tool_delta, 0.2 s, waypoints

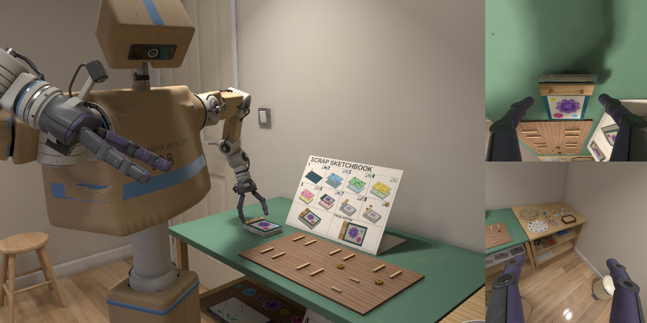R -123 115 536, 85 53 -6, 2 -14 -99, 126, tips 0 -74 146, 0 74 147. L 30 545 1593, 25 92 -30, 76 1 65, 104, tips 0 60 146, 0 -60 147. Base. Camera 597, -1 20 98, 100 3 0

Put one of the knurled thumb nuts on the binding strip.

R500500500500500500500 L476495494493502485492t500496501i500505500 B500500500
